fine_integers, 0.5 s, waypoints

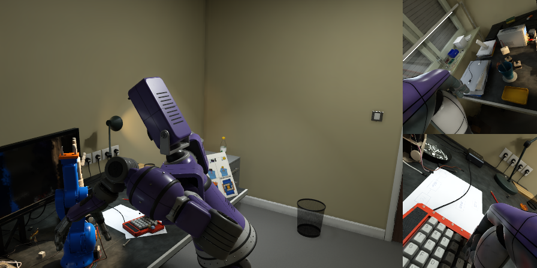R 285 -458 50, 0 0 -100, 67 -75 0, 0, tips 21 44 81, 17 47 124, 6 44 75, -10 40 66. L 287 399 421, 0 0 -100, -97 -26 0, 96, tips 15 12 123, 21 -106 124, 4 -106 125, -13 -107 122. Base. Camera -35 1190 908, 2 -97 -23, -100 -2 1
28532,-45813,4992,29325,11164,-11,0,2112,4416,8079,1730,4715,12431,635,4375,7465,-996,4040,6628,28676,39882,42116,-24872,19157,-59,9600,1508,1203,12308,2107,-10569,12422,400,-10622,12529,-1251,-10689,12155,0,0,0

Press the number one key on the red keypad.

28558,-45827,4129,29329,11159,-12,0,2182,4496,8080,1724,4731,12477,637,4374,7454,-998,4010,6646,28685,39879,42119,-24801,19247,-42,9600,1508,1203,12308,2107,-10569,12422,400,-10623,12529,-1251,-10689,12155,-5,4,8
